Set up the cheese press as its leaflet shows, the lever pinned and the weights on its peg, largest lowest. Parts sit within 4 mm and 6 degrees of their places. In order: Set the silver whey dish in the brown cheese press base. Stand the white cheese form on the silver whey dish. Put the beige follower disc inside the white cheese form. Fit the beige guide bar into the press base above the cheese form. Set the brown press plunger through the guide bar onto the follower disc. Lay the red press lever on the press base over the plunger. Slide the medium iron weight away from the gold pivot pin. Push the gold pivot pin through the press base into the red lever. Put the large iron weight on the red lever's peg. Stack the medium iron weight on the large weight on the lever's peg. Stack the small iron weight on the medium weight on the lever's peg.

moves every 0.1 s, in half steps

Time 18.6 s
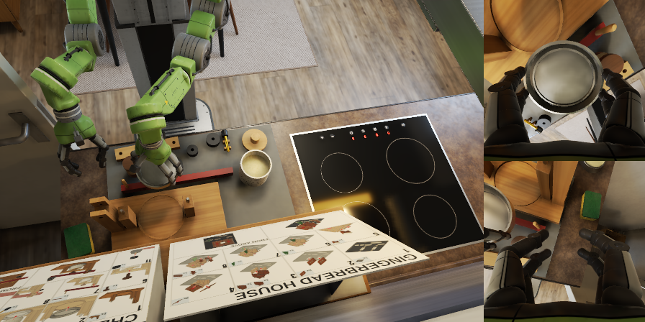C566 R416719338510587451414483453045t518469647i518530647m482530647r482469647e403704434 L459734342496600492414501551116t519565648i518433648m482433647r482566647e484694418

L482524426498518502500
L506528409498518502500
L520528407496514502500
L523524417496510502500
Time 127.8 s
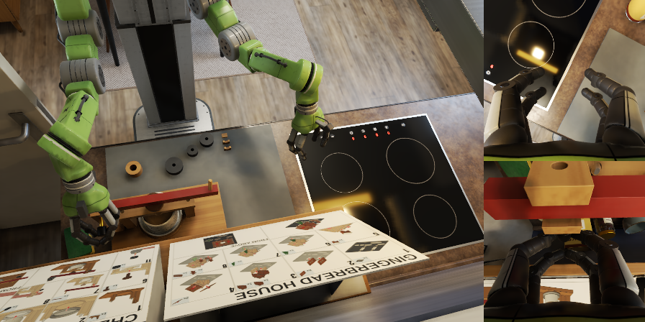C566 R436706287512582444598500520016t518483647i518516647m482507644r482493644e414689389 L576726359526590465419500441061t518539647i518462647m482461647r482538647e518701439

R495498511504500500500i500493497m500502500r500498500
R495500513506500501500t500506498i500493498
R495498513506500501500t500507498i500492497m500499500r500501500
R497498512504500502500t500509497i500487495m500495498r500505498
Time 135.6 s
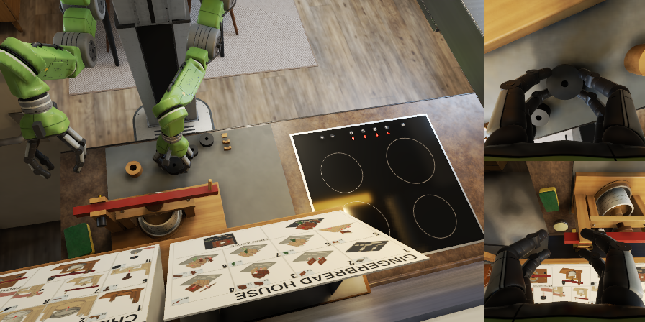C566 R412693326513581443597500523050t518467647i518533647m482533647r482467646e403695417 L470756355496598480402500519039t519528646i518473645m482474645r482527645e492706441

Re500514486 Lt500485495i500522493m500519494r500478493e502522498
Lt500487497i500519495m500516496r500481495e502522498
Lt500489497i500517495m500514496r500483496
Lt500490498i500515496m500513497r500485497
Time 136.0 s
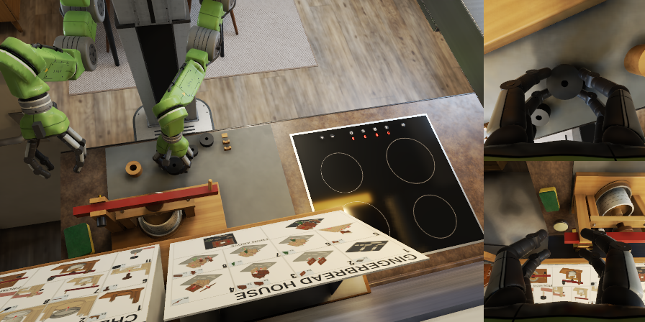C566 R412693326513581443597500523050t518467647i518533647m482533647r482467646e403697415 L470756355497598480402500519039t519528646i518473646m482474645r482527646e492708441

L500496502498502500500t500491498i500513497m500511498r500487497
L500480504496502500500t500492498m500510498
L500460504492500499500i500512497m500509498r500488497
L502438502488498499500t500493498i500511497r500489497
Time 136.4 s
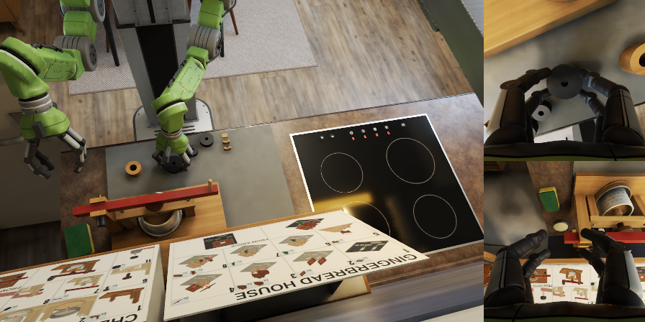C566 R412693326513581443597500523050t518467647i518533647m482533647r482467646e403697415 L470751355497597476402501519040t519528646i518472646m482473646r482527646e492708442

L508426501486498498500m500508498r500490498
L519414494479494496500t499494499i500510498
L531406488475492497500r500491498
L541400485473490497500m500507498
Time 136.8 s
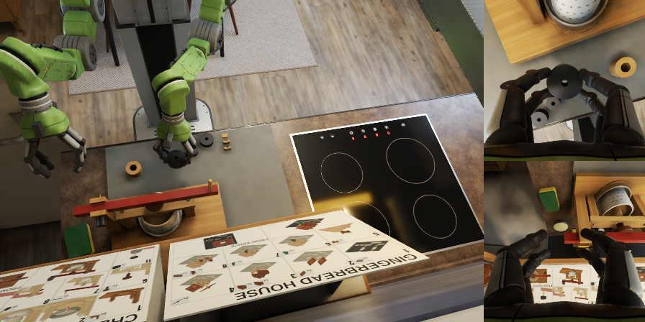C566 R412693326514581443597500523050t518467647i518533647m482533647r482467646e403697415 L475733352500592462401505514041t518529646i518472646m482473646r482528646e493705445

L542396483473488497500
L542394481475488497500t500494498r500491498
L542394481480488498500i500509497m500506498r500492498
L542394479484490500500t500495498
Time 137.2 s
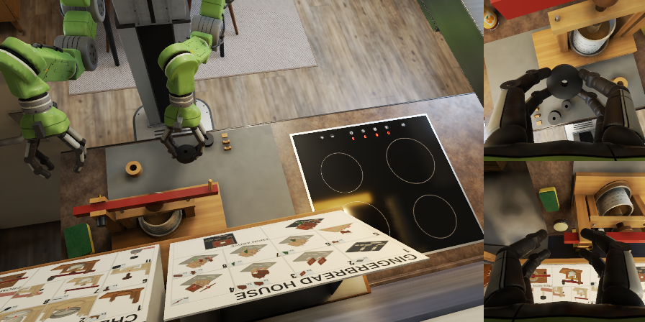C566 R412693326513581443597500523050t518467647i518533647m482533647r482467646e403697415 L483712347504585448400508505041t518529646i518472646m482473646r482528646e494701445

L544396479490490501500t500494499
L544396477492490501500t500493498i500511497m500509498r500489497
L543398475494488503500t500491498i500513497m500511498r500487497
L541406467500490504500
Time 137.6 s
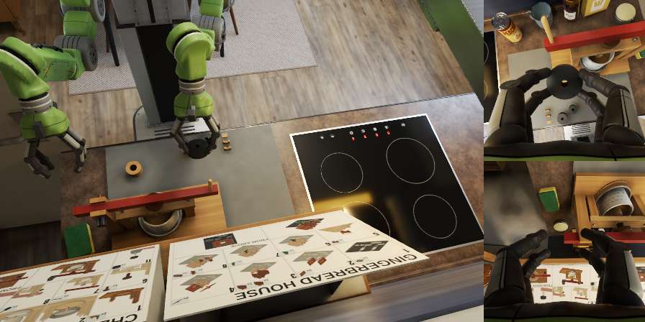C566 R412693326513581443597500523050t518467647i518533647m482533647r482467646e403697415 L492692342507583444400506497040t518528646i518472646m482473646r482528646e495692436

L538418458507490505500t500492498m500511497
L530444446517492504500m500510497r500488497
R500500502 L521468439523492505500t500493498i500512497r500489497e509432404
L517482434529494507500i500511497m500509497
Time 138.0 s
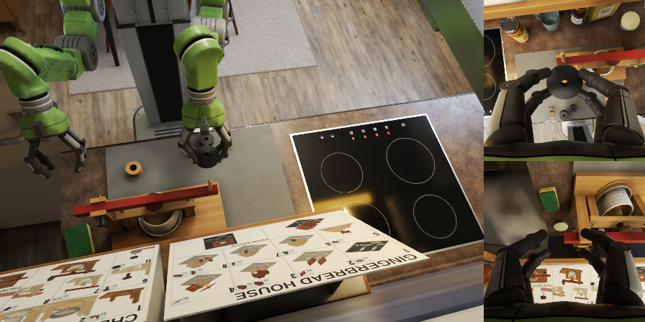C566 R412693326513581443597500523050t518467647i518533647m482533647r482467646e403697415 L498682330506590457400503492040t519528646i518472646m482473646r482528646e497677419

L515488432531494509500m500508498r500490498
L512496446527494507500t500494498
L508502463521496506500r500490497
L504508479515498504500m500509498r500489497
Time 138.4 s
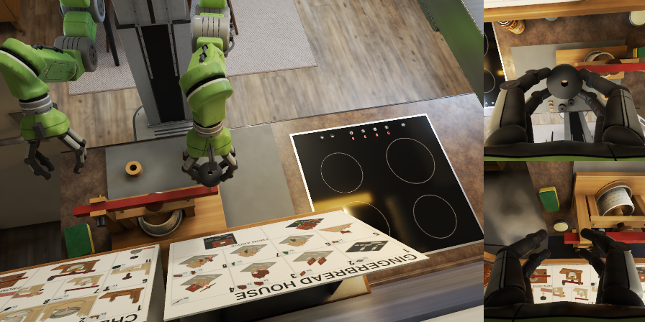C566 R412693325513581443597500523050t518467647i518533647m482533647r482467646e403697416 L500682319503597476401501489040t519529646i518472646m482473646r482528646e498660404

L503508492510500503500t500493498i500512497
L502506500t500492499i500513497m500510498r500488497
L500502502
Lm500510497
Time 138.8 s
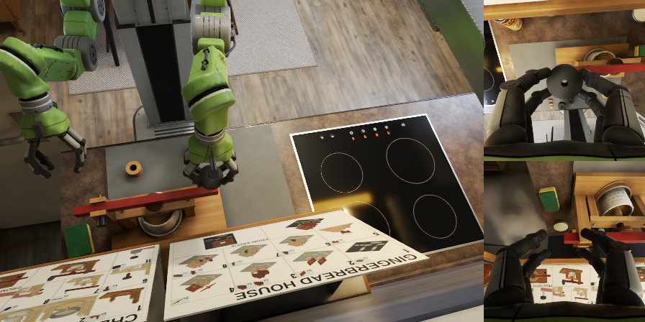C566 R412693326513581443597500523050t518467647i518533647m482533647r482467646e403697416 L501684318503598479401500489040t519528646i518472646m482473646r482528646e499657401

Li500512497
Lt500494498i500510497m500508497r500490497
Lt499495498i500509498m500507498r500491498
L501496506500500502500i501508498m501506499r501492498
Li501509498
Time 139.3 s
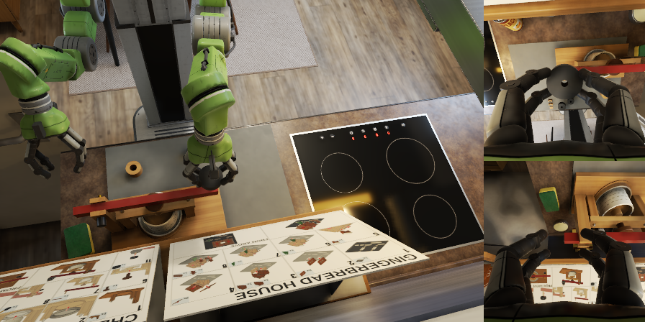C566 R412693326513581443597500523050t518467647i518533647m482533647r482467646e403697416 L500684318502598479401500489041t518529646i518472646m482473646r482528646e499658401

Lt500493498i501512497m501509498r501489497
Lt500492498i501513497m501511497r501488497
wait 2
L498498502502500498500
L498500500506500497500
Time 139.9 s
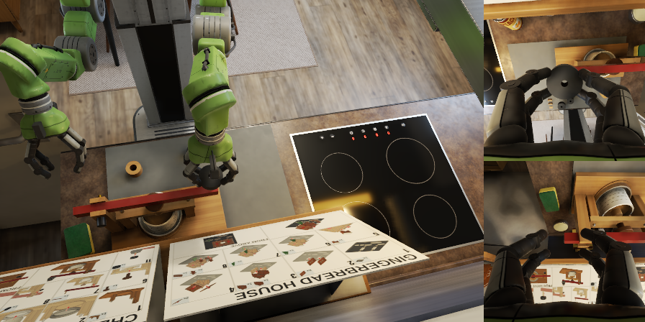C566 R412693326513581443597500523050t518467647i518533647m482533647r482467646e403697416 L500684318502598480401500489040t518528646i518472646m482473646r482527646e499657401

L498504500
L498506502
L500508504
L500506504500500500500
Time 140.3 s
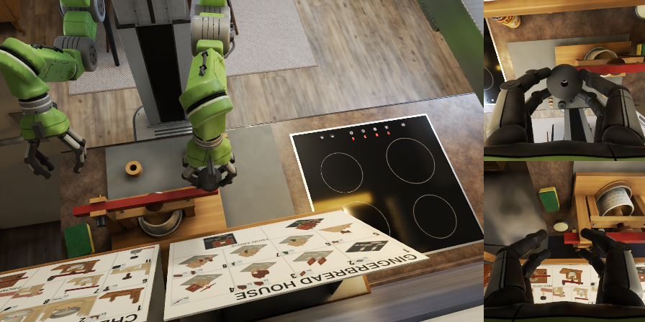C566 R412693326513581443597500523050t518467647i518533647m482533647r482467646e403697416 L500686318503598482401501489040t518529646i518472646m482473646r482527646e499657400

L500506504
L500506504
L500504504
hold
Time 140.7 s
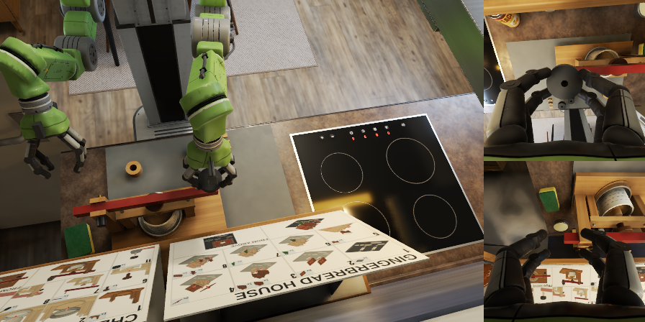C566 R412693326513581443597500523050t518467647i518533647m482533647r482467646e403697416 L500688318503598482401501489040t518529646i518472646m482473646r482527646e499658400

hold
hold
L501514506
L501532506
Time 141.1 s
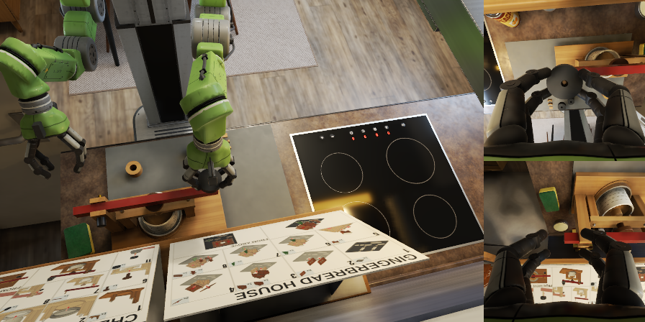C566 R412693326513581443597500523050t518467647i518533647m482533647r482467646e403697416 L500690318503598482401501489040t518529646i518472646m482473646r482527646e499659400

L501544506
L500542504
L500538504
R500498504 L498532504
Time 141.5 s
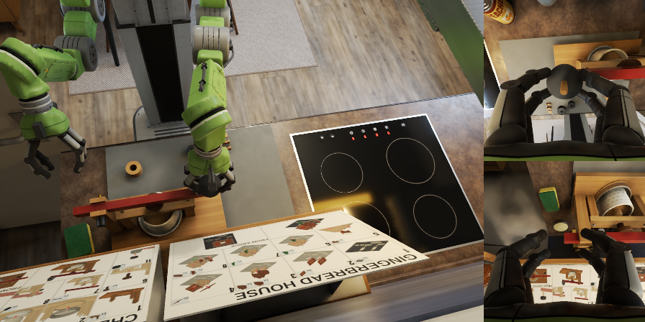C566 R412693326513581443597500523050t518467647i518533647m482533647r482467646e403697416 L500699318503598482401501489040t518528646i518472646m482473646r482527646e499666401

L499522506
L498514504t500495499i500509498m500507498r500491498
L500504504t500498500i500503500m500503500r500497500
Lt500501500i500499500m500499500r500501500
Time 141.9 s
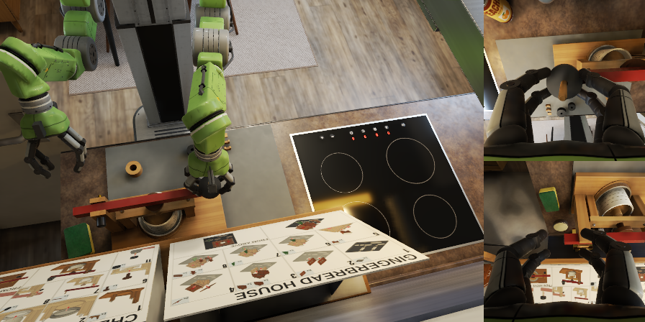C566 R412693326513581443597500523050t518467647i518533647m482533647r482467646e403697416 L500702318503598482401501489042t518529646i518471646m482472646r482528646e499669402

L500500504t500502500m500499500
Lt500502500i500499500m500498500r500502500
Lt500503500i500498500m500498500r500503500
Lt500505500i500494500m500494500r500507500
Li500494500m500494500
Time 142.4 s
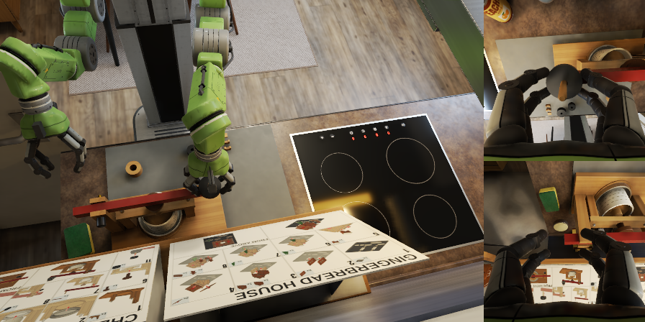C566 R412693326513581443597500523050t518467647i518533647m482533647r482467646e403697416 L500702318503598482401501489048t518533646i518468646m482469646r482531646e499669402

Re500498498 Lt500503500m500495500e499506492
hold
Lt500501500
L500494502
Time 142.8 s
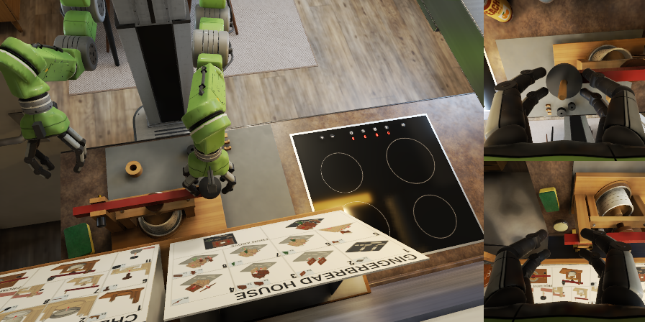C566 R412693326513581443597500523050t518467647i518533647m482533647r482467646e403697416 L500702319503598482401501489056t518536646i518464646m482465646r482536646e499670401

L500490504m500499500
L500474504498500500500
L500456504496500498500
L501440506494500499500
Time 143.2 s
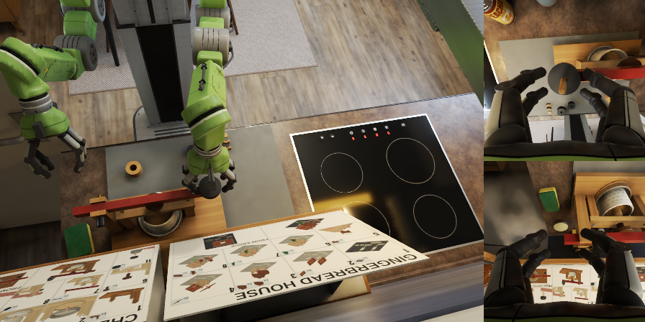C566 R412693326513581443597500523050t518467647i518533647m482533647r482467646e403697416 L500697318503598481401501489056t518536646i518464646m482464646r482536646e498667402

L499436510490500497500
L494448521486500498500
L488468536481500496500
L482482554475500495500
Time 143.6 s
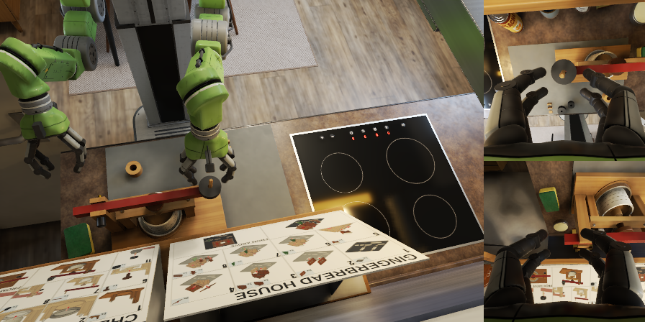C566 R412693326514581443597500523050t518467647i518533647m482533647r482467646e403697416 L499687322505596471401502489056t518536646i518464646m482464646r482536646e497666407

L480492569469500493500t500498500i500503500m500502500r500497500
L482514576467504492500i500504500m500504500r500496500
L486538576467508492500t500499500i500501500m500501500r500499500
L492566575473510491500t500496500i500505500m500505500r500495500
